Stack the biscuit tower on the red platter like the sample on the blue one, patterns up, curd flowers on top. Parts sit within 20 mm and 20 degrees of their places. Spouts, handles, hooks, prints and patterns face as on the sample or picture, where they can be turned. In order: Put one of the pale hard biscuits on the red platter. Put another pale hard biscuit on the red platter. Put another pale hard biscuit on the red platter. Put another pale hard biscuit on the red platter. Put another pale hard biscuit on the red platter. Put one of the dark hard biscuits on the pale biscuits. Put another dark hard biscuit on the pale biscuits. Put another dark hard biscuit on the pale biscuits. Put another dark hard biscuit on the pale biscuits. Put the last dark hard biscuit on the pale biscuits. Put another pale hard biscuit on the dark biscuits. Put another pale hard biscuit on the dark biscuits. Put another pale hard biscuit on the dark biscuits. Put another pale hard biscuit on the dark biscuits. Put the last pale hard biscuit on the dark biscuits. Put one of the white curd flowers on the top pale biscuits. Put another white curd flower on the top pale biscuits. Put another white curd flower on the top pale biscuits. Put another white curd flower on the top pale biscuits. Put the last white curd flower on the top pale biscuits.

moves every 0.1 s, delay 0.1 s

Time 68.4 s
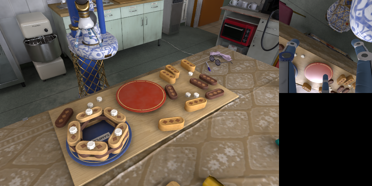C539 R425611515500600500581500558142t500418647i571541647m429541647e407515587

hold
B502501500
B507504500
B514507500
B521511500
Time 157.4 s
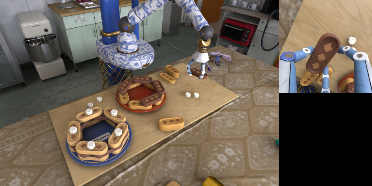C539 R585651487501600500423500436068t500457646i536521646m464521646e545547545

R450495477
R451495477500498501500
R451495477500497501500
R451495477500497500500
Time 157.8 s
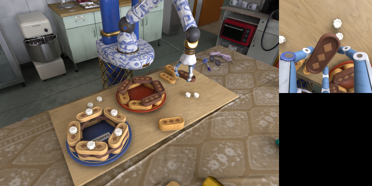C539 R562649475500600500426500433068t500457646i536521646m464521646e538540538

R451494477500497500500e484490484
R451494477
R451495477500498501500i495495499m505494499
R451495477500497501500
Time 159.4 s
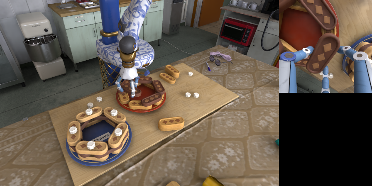C539 R486649438500600501436500423068t500457647i536520646m465521646e509541501

R497517499
R500506500
hold
hold
hold
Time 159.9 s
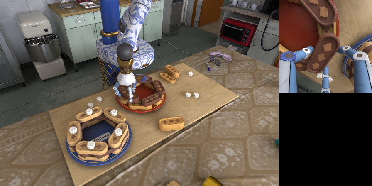C539 R485653437500600500436500423068t500457647i536520646m464520646e509543499

Rm504494499
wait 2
R500508501
R500516501
R500517501
R500512500
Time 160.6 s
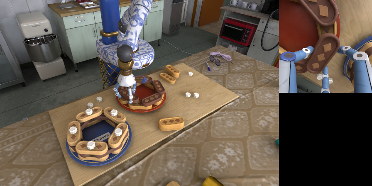C539 R485658438500600500436500423068t500457647i536520646m464520646e509545497

R500506500
hold
hold
hold
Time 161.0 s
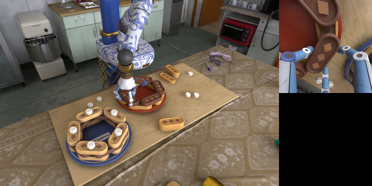C539 R485660438500600500436500423070t500456647i537521647m464521647e509546496

Rt500504500i498498500m502497500
Rt500501500i499500500m501500500
Rt500499500i501500500m499500500
Rt500499500i502501500m498501500
Rt500498500i503501500
Rt500497500i503501500m497501500
Rt500493500i507504500m493504500
Rt500495500
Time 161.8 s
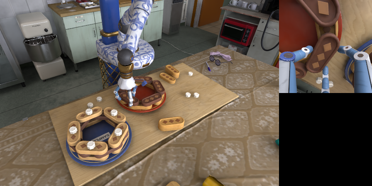C539 R485660438500600500436500423074t500453647i539522647m462522647e509546496

Ri504503500
hold
R501493500
R503480498500499499500
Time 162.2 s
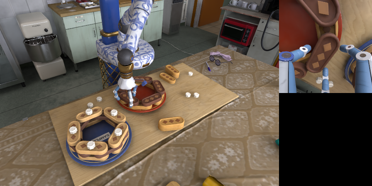C539 R486659438500600500436500423085t500449647i544525647m456525647e509545497

R513473491499494499500
R526475481499487500500
R537483473499483500500e512507500
R542490471499482500500
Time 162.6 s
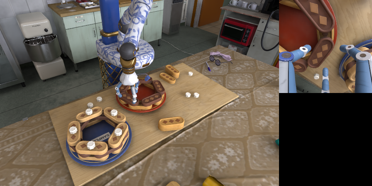C539 R493650432500600499446499416085t500449647i544525647m456525647e511544499

R542496470498481499500
R542498470498481499500
R542500470498481500500
R543500470497481500500
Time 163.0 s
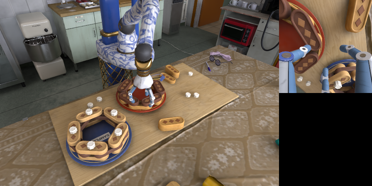C539 R513648419501600497474497403085t500449647i544525647m456525647e515552494

R542500470497481499500
R541500470497481499500
R541503471498481500500
R539507472498482500500
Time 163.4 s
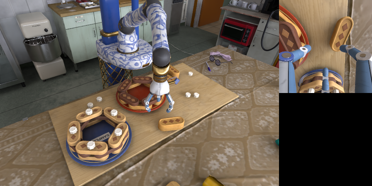C539 R529648408502600495498495400085t500449647i544525647m456525647e518565487

R532513477498486500500
R521520484498490499500
R511519491498495499500
R504511496
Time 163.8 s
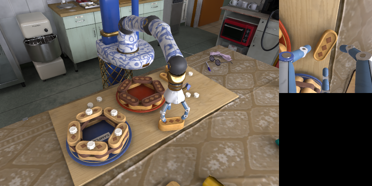C539 R541654400503600494517493402085t500449647i544525647m456525647e517580481

hold
hold
hold
R500506500
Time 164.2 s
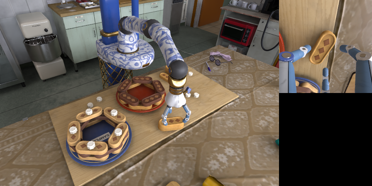C539 R542656399503600493517492402085t500449647i544525647m456525647e517580481

R499512499500501500500
R499516499
R500516500
R500514500
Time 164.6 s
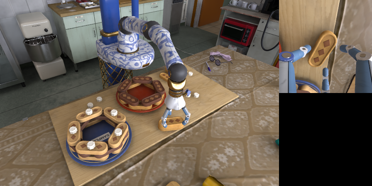C539 R541661399503600493516492402085t500449647i544525647m456525647e517584480

R500509500
R500504500
hold
R500500500
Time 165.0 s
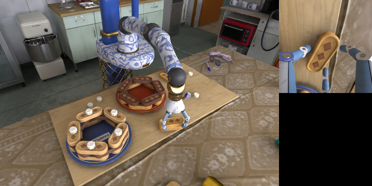C539 R542664399503600493516492402085t500449647i544525647m456525647e517585480

hold
Rt500503500i497499500m503499500
Rt500508500i493496500m507496500
Rt500512500i490494500m510494500
Rt500501500i499499500m501499500
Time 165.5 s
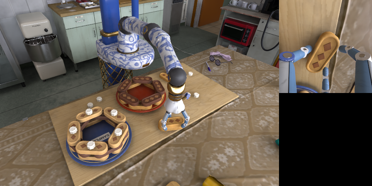C539 R542664399503600493516492402073t500455647i539522647m461522647e517585480

Rt500504499i495497499m505497499
Rt500505499i493496499m507496499
R499498500t500507499i492495499m508495499
R499489501t500507499i492495499m507495499
R497479503500501500500t500507499m507495499
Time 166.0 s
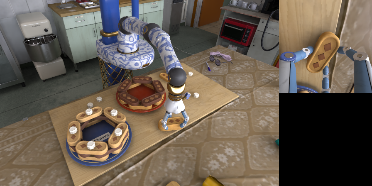C539 R541664399503600493516492402068t500457647i536521646m464521646e517584480

R489472509500502500500
R480471517500503500500m507496499e507455518
R472473524500504500500e504449523
R468477528500506500500
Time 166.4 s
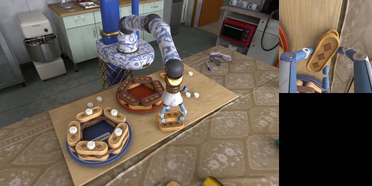C539 R536653404503600492513492401067t500457647i535521646m465521646e519566487

R464481531501506500500
R463482533501506501500
R462484533501506501500
R462485533501507501500
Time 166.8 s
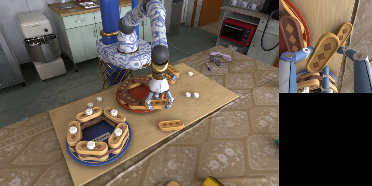C539 R521645417503600491504491400067t500457647i535521646m465521646e515548497

R461489533501507500500
R463495531501506500500
R473508522501504501500
R485517512501503501500
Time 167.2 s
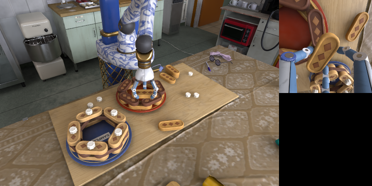C539 R504643430502600491495491400067t500457647i535521646m465521646e509538504

R495515505e504505496
hold
hold
hold
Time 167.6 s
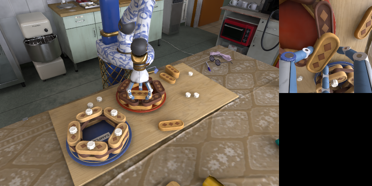C539 R503647431502600492494492401067t500457647i535521646m465521646e510539503

R501508500
R502516501
R502518501
R500513501
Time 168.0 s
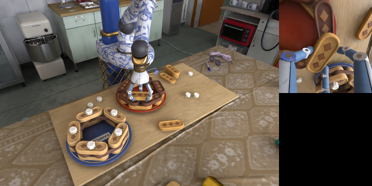C539 R503652432501600492494492400067t500457647i535521646m465521646e511541501

R500506500
hold
R500500500
hold
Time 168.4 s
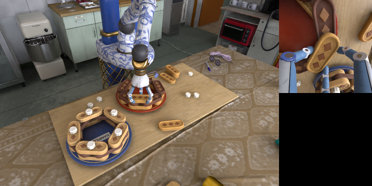C539 R503654432501600492494492400069t500456647i536521647m464521646e511542501

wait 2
Rt500504499i496498499m503498499
Rt500499500i499500500m501500500
Ri501500500m499500500
Rt500498500i502501500m499501500
Rt500498500i502501500m498501500
Rt500497500i503501500m497502500
Rt500493500i507504500m493504500
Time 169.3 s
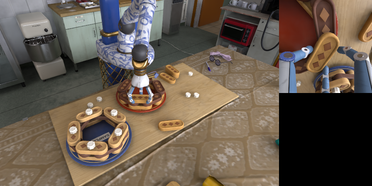C539 R503654432502600492494492400073t500454647i537522647m463522646e511542501

Rt500495500
Rt500497500m495502500
Rm497501500
R500493500
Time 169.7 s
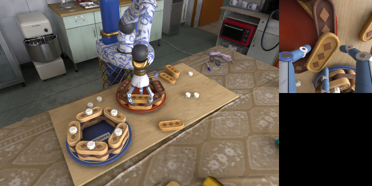C539 R503654432501600492494492400085t500449647i543525647m457525647e511542501

R501480499
R509472492500498500500
R521472481500496500500
R532481471500494500500
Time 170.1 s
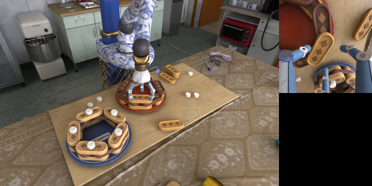C539 R509643426502600492498492400086t500449647i544526647m456526647e512540503

R538493466500493500500
R540502465500493500500
R541507464500493500500
R540510465499493500500
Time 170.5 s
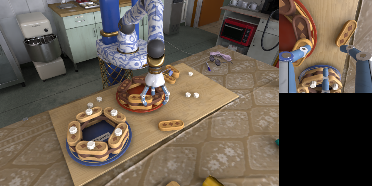C539 R524643414502600493507493400086t500449647i544526647m456526647e516553494

R538513466499493500500
R534518470499494499500
R529526474499494499500
R521531481499496499500
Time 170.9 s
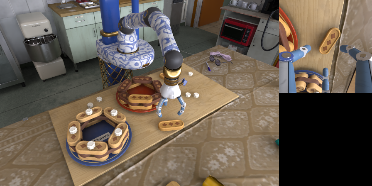C539 R540652401502600493517493402086t500449647i544526647m456526647e518573484

R511533490499498499500
R504526496
R501513499
hold
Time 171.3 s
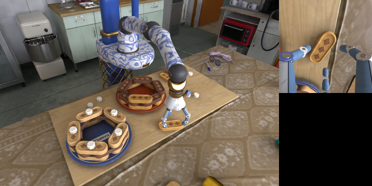C539 R541661399503600493517492402086t500449647i544526647m456526647e517583480

hold
hold
R500506499500502500500
R500512499500505500500
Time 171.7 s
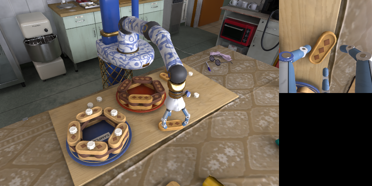C539 R542662399503600493516492402086t500449647i544526647m456526647e517584480

R499516499
R499516500
R500513500
R500509500
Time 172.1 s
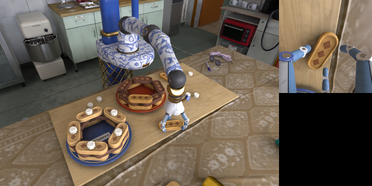C539 R541668399503600493513492401086t500449647i544526647m456526647e517587480

R500505500
hold
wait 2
Rt500506500i495497500m505497500
Rt500511500i490494500m510494500
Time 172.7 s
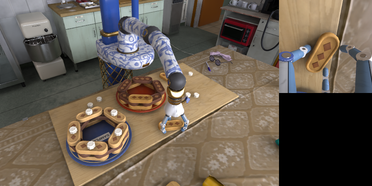C539 R541670399503600493513492401086t500449647i544526647m456526647e517588480

Rt500512500i490494500m510494500
Rt500502500i498498500m502498500
Rt500505499i494496499m506496499
Ri493495498m507496498
R500493500t500508498i492495498m508495498
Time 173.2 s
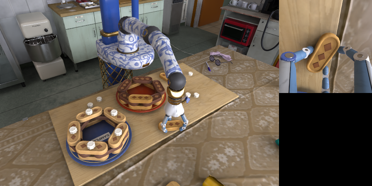C539 R541669399503600493513492401068t500457647i536521646m464521646e517588480

R500481500i492495499
R499466502
R497453505t500507499i493495499
R493449512500499500500m507495499e507458514
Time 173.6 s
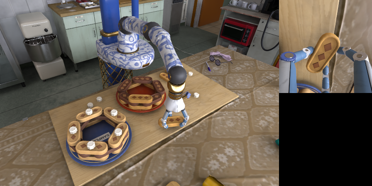C539 R541657400503600492513492401067t500457646i535521647m465521646e517579482

R488454521500497500500e507448523
R482464530500495500500
R478476537501494501500
R475487542501494501500
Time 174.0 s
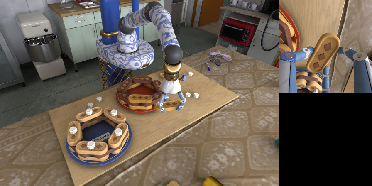C539 R534642411504600492519491402067t500457647i535521647m465521646e519557493

R473495546501493501500
R471499549501492500500
R471500550501492500500
R471500550501492501500
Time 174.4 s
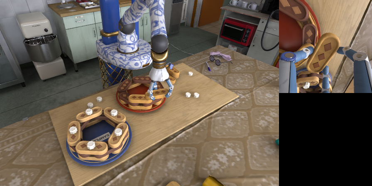C539 R521641433505600492531491405067t500457647i535521647m465521646e513539506

R471500551501492501500
R471501551502492501500e482474529
R470501550501492501500e481477528
R471501549501493500500e478479528
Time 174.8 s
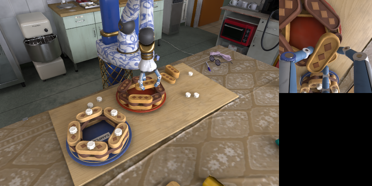C539 R510641451505600492540491409067t500457647i535521647m465521646e505527519

R471500550501493500500
R471502550501492501500
R471504549501492501500
R474509542501493501500
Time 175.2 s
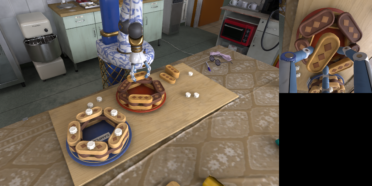C539 R496642474506600493551491414067t500457647i535521647m465521646e493519531

R481516530501495501500
R490516517
R496509507
R499502502501500500500
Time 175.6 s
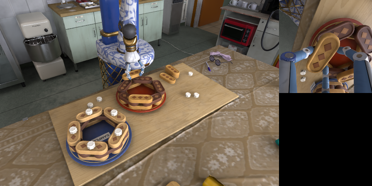C539 R492647480505600494553492416067t500457647i535521647m465521646e491519532

hold
hold
R500508500500499500500
R500516500
